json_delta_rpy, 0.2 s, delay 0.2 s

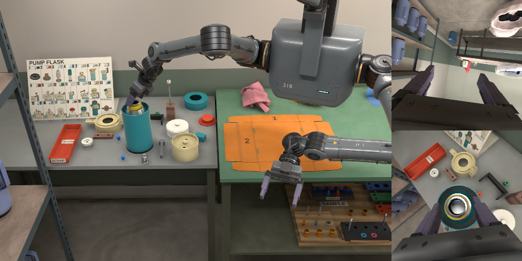R 244 -675 987, -7 -52 -85, -99 13 0, 68. L 537 21 924, 92 0 -39, 0 100 0, 94. Base. Camera 1534 194 1876, -75 -34 -57, -40 92 -3

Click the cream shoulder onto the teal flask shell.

{"right": {"position": {"x": -14.3, "y": -40.5, "z": -8.8}, "rotation": {"roll": 3.4, "pitch": -0.5, "yaw": 0.0}}}
